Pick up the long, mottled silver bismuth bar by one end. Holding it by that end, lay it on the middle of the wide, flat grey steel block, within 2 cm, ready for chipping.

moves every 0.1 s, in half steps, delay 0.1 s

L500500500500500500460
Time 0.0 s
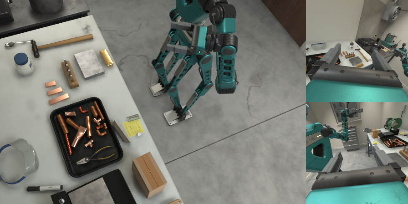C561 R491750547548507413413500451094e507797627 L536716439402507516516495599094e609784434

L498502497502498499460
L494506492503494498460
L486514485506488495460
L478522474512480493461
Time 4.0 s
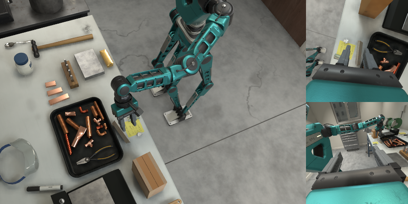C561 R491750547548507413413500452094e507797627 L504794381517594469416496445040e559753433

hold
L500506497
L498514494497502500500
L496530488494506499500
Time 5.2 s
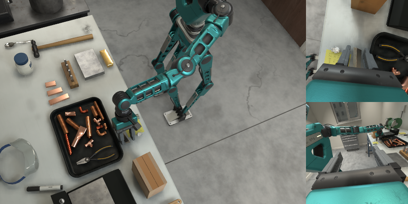C561 R491750547548507413413500452094e507797627 L504815373514591461413493452040e557760436

hold
L500500500500500500460
hold
hold
hold
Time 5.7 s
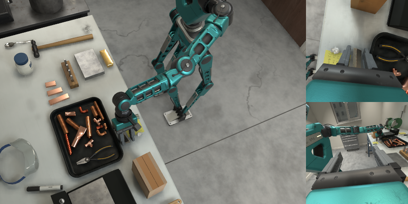C561 R491750547548507413413500452094e507797627 L504815373514591461413493452033e557760436

hold
hold
hold
hold
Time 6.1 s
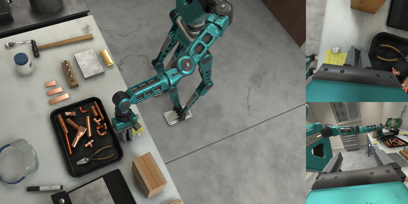C561 R491750548548507413413500452094e507797627 L504814373514591461412493452017e557759436

L501496502
L498482507
L494456515
L490438523
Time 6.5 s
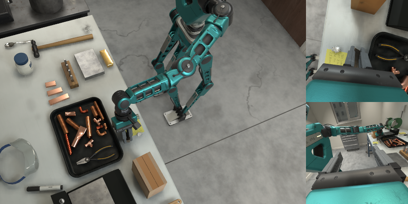C561 R491750547548507413413500451094e507797627 L503812374514591461413493452017e558760435

L490442523
L491458514
L496476508
hold
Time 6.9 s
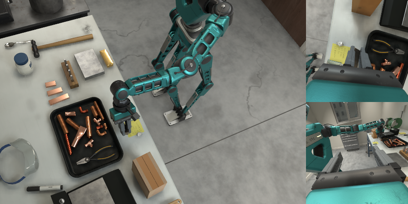C561 R491750547548507413413500451094e507797627 L502802378514591461413493452017e559756433

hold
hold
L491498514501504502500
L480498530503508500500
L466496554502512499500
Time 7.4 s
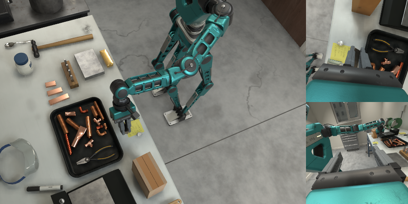C561 R491750547548507413413500452094e507797627 L501801379513591461412493453017e559756433

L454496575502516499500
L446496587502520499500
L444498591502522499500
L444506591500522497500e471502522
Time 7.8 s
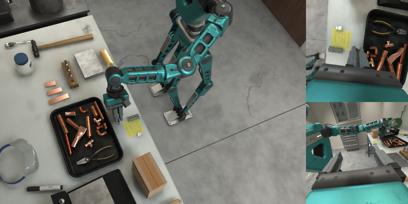C561 R491750547548507413413500451094e507797627 L491801394509591460407494464002e557758435

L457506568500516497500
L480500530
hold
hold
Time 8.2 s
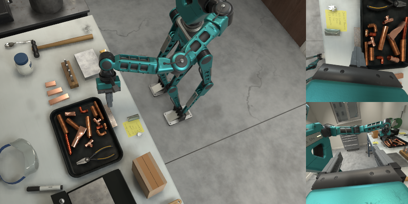C561 R491750547548507413413500451094e507797627 L482801408506591459403495475000e552759439

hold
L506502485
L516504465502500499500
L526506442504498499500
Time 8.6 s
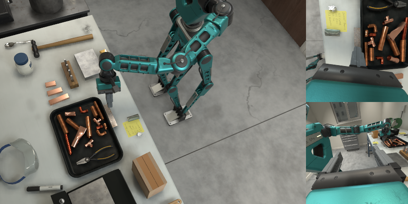C561 R491750547548507413413500451094e507797627 L483802406507591459403496475000e553758438

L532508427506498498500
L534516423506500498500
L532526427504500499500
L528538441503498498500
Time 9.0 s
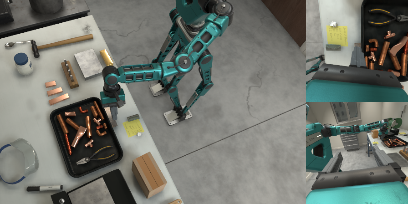C561 R491750547548507413413500452094e507797627 L490804392508593463403498474000e555757437

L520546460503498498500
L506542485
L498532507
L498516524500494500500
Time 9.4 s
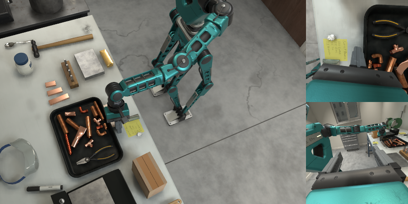C561 R491750547548507413413500452094e507797627 L494813383510593466404500473000e553758438

L503504533500488500500
L506500538500486500500
L507502542500484500500
L508502540500482500500
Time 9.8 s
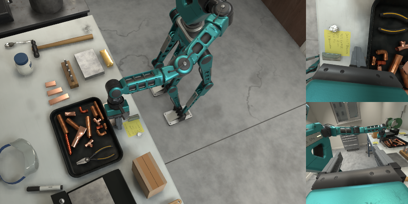C561 R491750547548507413413500451094e507797627 L494815390512593466406500466000e555761437

L506502541500484500500
L504502542500484500500
L502502542502484499500
L498502534502486499500
